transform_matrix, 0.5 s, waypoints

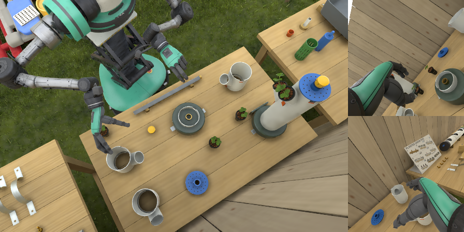R 572 -393 313, 79 21 -58, 25 -97 -1, 96, tips 15 -12 123, 21 106 124, 4 106 125, -13 107 122, -28 104 102. L 539 -9 247, 62 16 -77, -76 34 -55, 53, tips 15 -13 124, 24 -81 125, 6 -81 125, -10 -40 66, -22 -39 60. Base. Camera 859 -390 1138, -23 23 -95, 72 69 0
right matrix: 0.562 0.252 0.788 0.572 0.140 -0.968 0.210 -0.393 0.815 -0.008 -0.579 0.313; gripper: 0.096; thumb: 0.015 -0.012 0.123; index: 0.021 0.106 0.124; middle: 0.004 0.106 0.125; ring: -0.013 0.107 0.122; little: -0.028 0.104 0.102
left matrix: -0.175 -0.763 0.622 0.539 -0.926 0.342 0.160 -0.009 -0.335 -0.548 -0.767 0.247; gripper: 0.053; thumb: 0.015 -0.013 0.124; index: 0.024 -0.081 0.125; middle: 0.006 -0.081 0.125; ring: -0.010 -0.040 0.066; little: -0.022 -0.039 0.060
base: 0.000 0.000 0.000

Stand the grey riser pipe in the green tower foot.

right matrix: 0.561 0.252 0.788 0.572 0.140 -0.968 0.210 -0.393 0.816 -0.008 -0.578 0.313
left matrix: -0.113 -0.910 0.399 0.455 -0.906 0.259 0.334 -0.070 -0.408 -0.324 -0.854 0.086; gripper: 0.054; thumb: 0.015 -0.012 0.124; little: -0.021 -0.039 0.059
